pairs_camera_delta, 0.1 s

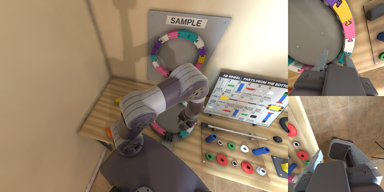R 458 486 462, 0 58 81, -25 79 -56, 94. L 255 186 731, 1 59 81, 62 63 -47, 51. Base. Head 40 54. Camera 1495, 0 -59 -81

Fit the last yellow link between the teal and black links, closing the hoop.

R: position x=+0 y=+0 z=+0 | L: position x=-31 y=-35 z=+3 rotation rx=+0.0 ry=-8.2 rz=-10.7 | base forward=+0 left=+0 turn_left=+0.0 | head pan=-0.2 tilt=+0.0
